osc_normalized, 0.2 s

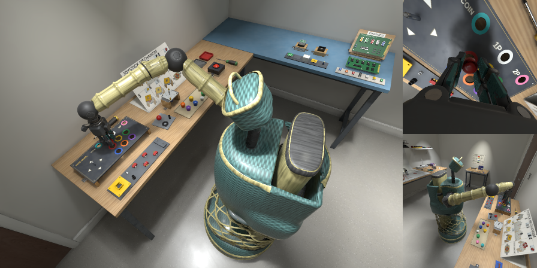R 787 109 105, -1 0 -100, 33 -94 0, 30. Base. Camera 28 513 980, 27 -55 -79, -93 -37 -5

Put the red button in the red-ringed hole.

[-0.004, 0.009, -0.028, 0.000, 0.000, 0.000, 0.99, 0.000, 0.000, 0.000]
